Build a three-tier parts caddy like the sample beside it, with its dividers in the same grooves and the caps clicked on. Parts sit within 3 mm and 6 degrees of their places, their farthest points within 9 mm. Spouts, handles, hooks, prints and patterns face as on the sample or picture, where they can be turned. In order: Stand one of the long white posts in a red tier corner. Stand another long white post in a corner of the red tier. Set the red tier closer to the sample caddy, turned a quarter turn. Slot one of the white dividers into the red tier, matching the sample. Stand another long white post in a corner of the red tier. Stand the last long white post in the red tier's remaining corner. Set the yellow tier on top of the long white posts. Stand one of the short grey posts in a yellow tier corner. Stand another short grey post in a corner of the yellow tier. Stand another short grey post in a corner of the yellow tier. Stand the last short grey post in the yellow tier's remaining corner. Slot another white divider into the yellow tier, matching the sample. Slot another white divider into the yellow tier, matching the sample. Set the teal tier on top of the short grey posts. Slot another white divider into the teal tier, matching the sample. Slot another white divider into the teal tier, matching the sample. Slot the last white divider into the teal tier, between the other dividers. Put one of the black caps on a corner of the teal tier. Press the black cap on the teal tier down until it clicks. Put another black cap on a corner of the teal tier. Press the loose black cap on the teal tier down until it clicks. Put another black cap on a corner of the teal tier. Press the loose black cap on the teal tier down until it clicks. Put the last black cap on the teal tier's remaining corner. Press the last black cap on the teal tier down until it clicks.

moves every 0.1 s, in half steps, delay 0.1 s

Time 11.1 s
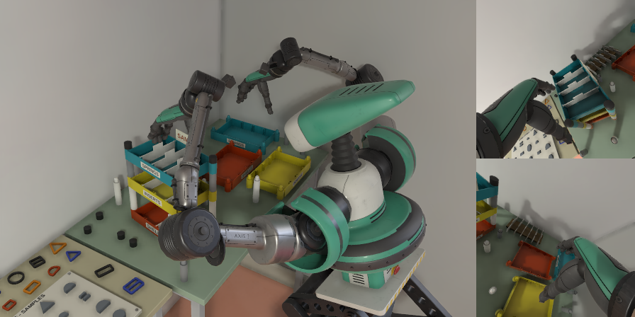C532 R522674602499600500421499561096t515488623i521606624m504606625r487607622l472604602e610662623 L472664519501600500579499439096t515512623i521394624m504394625r487393622l472396602e486663435

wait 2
Ri501500500r500489501l500498501
Ri502500500m501500500r500458494l502476507
Ri502500500m502500500r502437467l506446496
Rm502500500r503450447l507439468
Rr502477457l505462455
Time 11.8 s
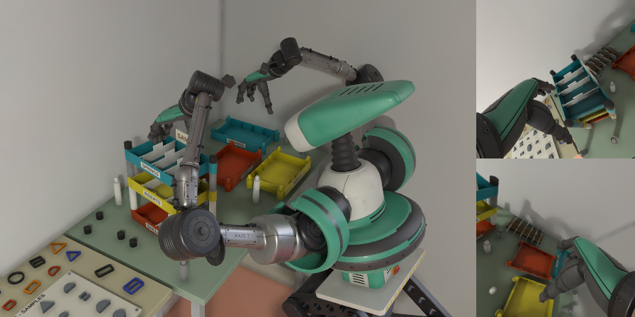C532 R522674602499600500421499561096t515488623i523605624m505606625r488562613l474577609e610662623 L472664519501600500579499439096t515512623i521394624m504394625r487393622l472396602e486663435

Rl501489465
Rl500500486
Ri501498501r500501495l500501494
R502506493500502500500t500506501i500491501m500494500
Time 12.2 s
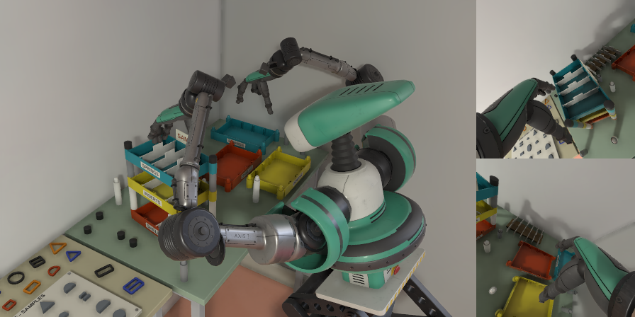C532 R522674602499600500421499561096t515488623i523606624m506606625r490539571l478538563e610662623 L472664519501600500579499439096t515512623i521394624m504394625r487393622l472396602e486663435

R502518483501504502500t500511501i500486501m500488500
R505536466501508502500t500511501i500488500m500488500
R507552450502512503500t500512500i500490500m500488500
R510564437505516504500t500513500i500489500m500488500
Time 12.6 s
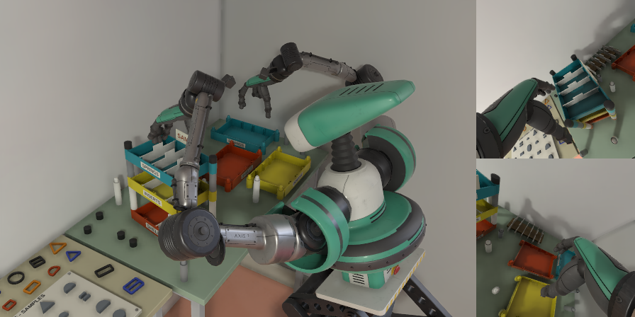C532 R522678599499600501423498564081t515498624i523592626m506596625r490540566l478539560e609663623 L472664520501600500579499439096t515512623i521394624m504394625r487393622l472396602e486663435

R511572432505516504500t500512500i500489500m500488500 L502498499
R511576432504518502500t500511500i500495500m500489500e462494494
R509578433502518503500t500510500i500497500m500496500r500500499l501500499e454492490
R509580440504518505500t500501500i500498500m500498500r500499500e450494488
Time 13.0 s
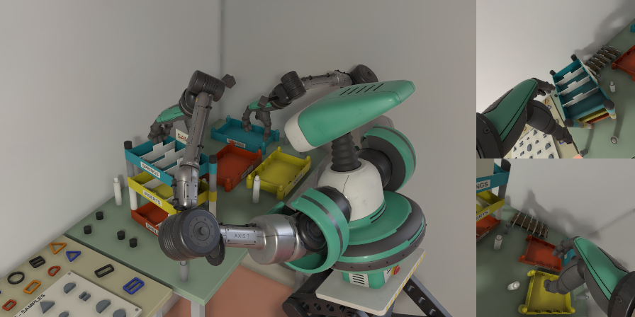C532 R524692585496600504431494572054t515512624i523580626m506581625r490540566l478539560e604663623 L472664519501600500579499439096t515512623i521394624m504394625r487393622l472396602e486663435

R507580450504516505500t500499500i500499500m500499500r500499500e449496486
R505568466502512503500t501511498i500493499m500492498r500500499l500500499e465484484
R502550483t500502500i500498500m500498500r500501500l500500501e479486486
R502530493500502500500t500510499i500494499m500495499r500501499l500500499
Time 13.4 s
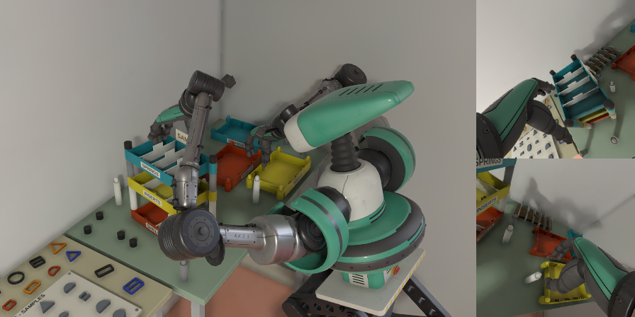C532 R525708575494600507439491579046t515517624i523578625m506577625r490540566l479539559e595661620 L472664519501600500579499439096t515512623i521394624m504394625r487393622l472396602e486663435

Rt499495501i500502500m500503501r500500501l500500501
hold
hold
Rm500501500
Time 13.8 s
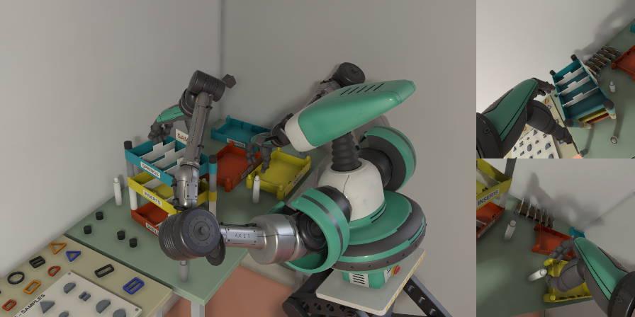C532 R525712574494600507440491579042t515519624i523576625m506577625r490540566l479539560e594660619 L472664519501600500579499439096t515512623i521394624m504394625r487393622l472396602e486663434

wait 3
R500498500
hold
hold
Rt501502500
R503508500t501506500i500496500m500495500
R503518500
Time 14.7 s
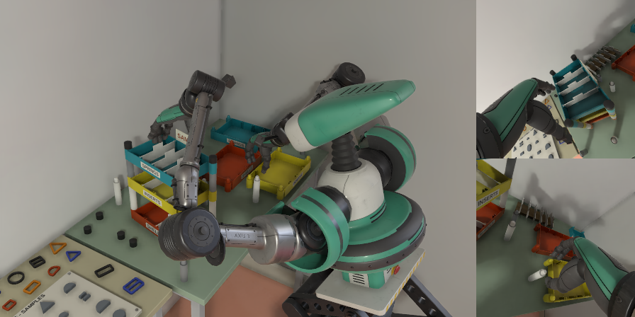C532 R525712574494600507440491579045t515517625i523577625m506577625r490540566l478539560e594660619 L472664519501600500579499439096t515512623i521394624m504394625r487393622l472396602e486663434

R503526500t500505500i500496500m500495500
R500528500t500505500i500496500m500495500
R500532500t500505500i500496500m500495500
R500534500t500505500i500496500m500495500
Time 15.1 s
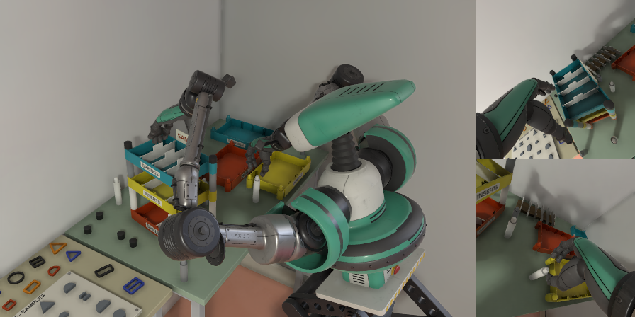C532 R525717575494600507440491579032t515524625i523571625m506570625r490540566l478539560e592663620 L472664519501600500579499439096t515512623i521394624m504394625r487393622l472396602e486663434

R502528499t500505500i500496500m500495500
R502520499t499505500i500496500m500495500
Rt500505500i500496500m500495500
Rt500505500i500496500m500495500
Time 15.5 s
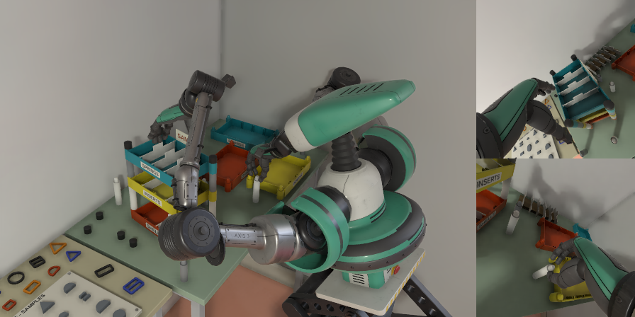C532 R525722574494600507440491579021t515529625i523567625m506565625r490540566l478539560e591665621 L472664519501600500579499439096t515512623i521394624m504394625r487393622l472396602e486663434

R501500502t500505500i500496500m500495500
Rt500505500i500496500m500495500
R500500500t500505500i500496500m500495500
Rt500505500i500496500m500495500
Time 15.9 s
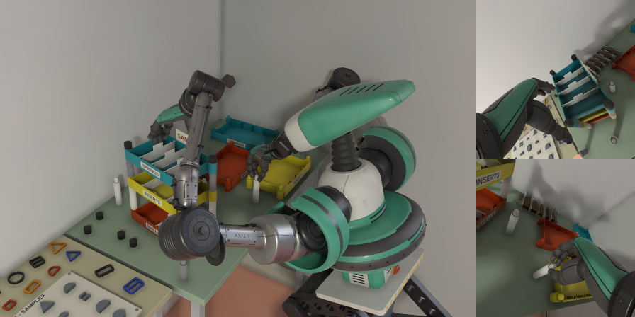C532 R525722575494600507440491579010t515535625i523562625m506559625r490540566l478539560e592665621 L472664519501600500579499439096t515512623i521394624m504394625r487393622l472396602e486663434

Rt500501499i500496500m500500499
R500496500i500495500m500501499
R498484501t500505499i500499500m500498499
R495466504t500510498i500499499m500495499r500500499l500500499e509482496
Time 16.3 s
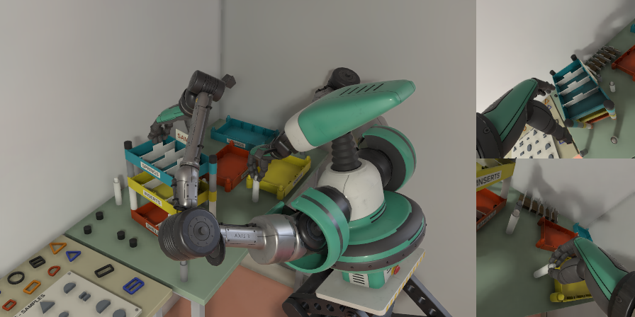C532 R525722575494600507440491579007t515536625i524557626m506558625r490540566l478539560e592665621 L472664519501600500579499439096t515512623i521394624m504394625r487393622l472396602e486663434

R478452514t501513497i499498499m500494499r500500497l501500497
R457446526m500494498
R434448538i499495498r500500497l501501497
R420456546m500494497r500500497l501500497
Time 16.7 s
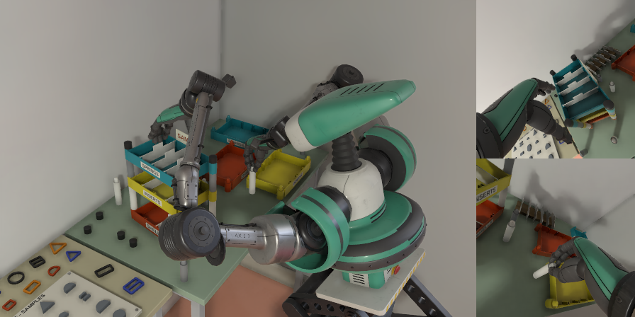C532 R521714577494600507440491579004t516539625i524559626m506557626r490540564l479539558e593662620 L472664519501600500579499439096t515512623i521394624m504394625r487393622l472396602e486663434

R412464550500500500500r500500497l501500498e476494488
R409468552t500511496m500494497r500500497l500500498e468494484
R409470552t500512496i499494498m499493497r500500497l500500498e463494481
R409472552t500513496l500500498
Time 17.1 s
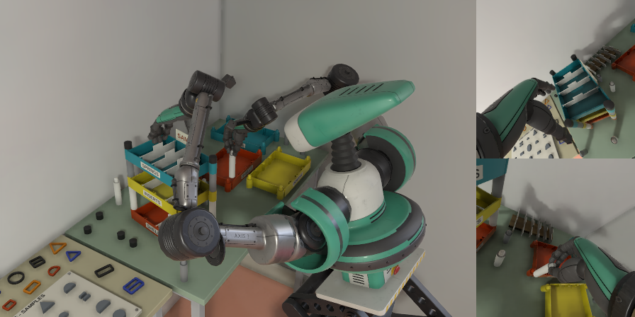C532 R504706587495600507440492579004t516539625i524559625m507556626r490540561l479539555e588661618 L472664519501600499579499439096t515512623i521394624m504394625r487393622l472396602e486663435

R410480554r500501498l500501498
R412486552r500501498
R424506543l500501499
R441522532e466514485
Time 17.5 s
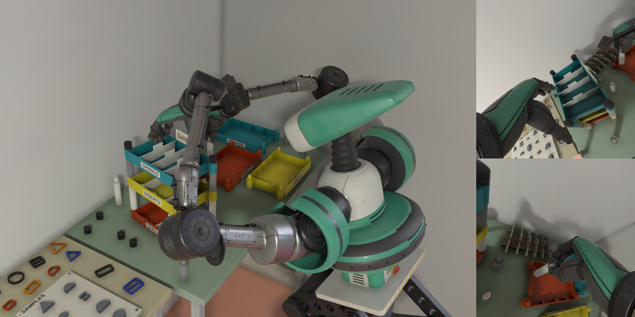C532 R486701598495600507440492579003t516539625i524558625m506556626r490540558l479540552e579662614 L472664519501600500579499439096t515512623i521394624m504394625r487393622l472396602e486663435

R466534518501500502500r499501499l500501499e480514493
R486534508e490512500
R497524502e500508503
Rr500502499
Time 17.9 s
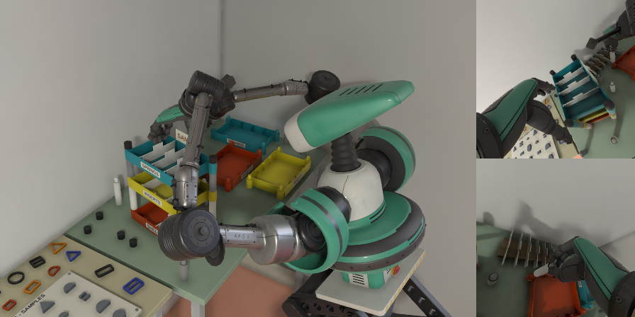C532 R477708603495600507440491579003t516539625i524558625m506556626r490541557l478542551e574665612 L472664519501600500579499439096t515512623i521394624m504394625r487393622l472396602e486663435

hold
R502500499
hold
hold
R504506499497500500500
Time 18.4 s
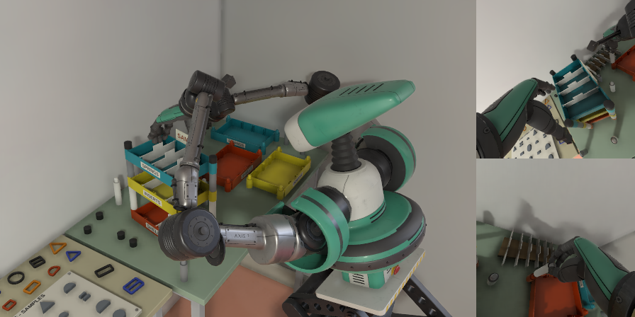C532 R477708603495600507440491579003t516539625i524558625m506556626r490543556l478542551e574665612 L472664519501600500579499439096t515512623i521394624m504394625r487393622l472396602e486663435

R506514498496500498500
R503520498496500498500
R502520499
R500520500
